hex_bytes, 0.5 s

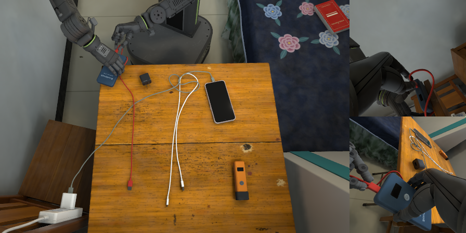R -238 883 524, -2 100 -5, 90 0 -43, 63, tips 10 0 105, 17 76 106, 3 76 105, -10 78 102, -23 70 92. L -229 886 609, -35 18 -92, 94 10 -34, 0, tips 12 -30 105, 14 -45 106, 5 -37 61, -8 -34 54, -18 -33 49. Base. Camera 1551, 0 94 34, 100 0 0

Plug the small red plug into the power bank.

800800800800800800678800800800800800800800800800800800800800800800800800800800800800E057FB8728077F176280C8008008008017FE8117FA7FE811800800800
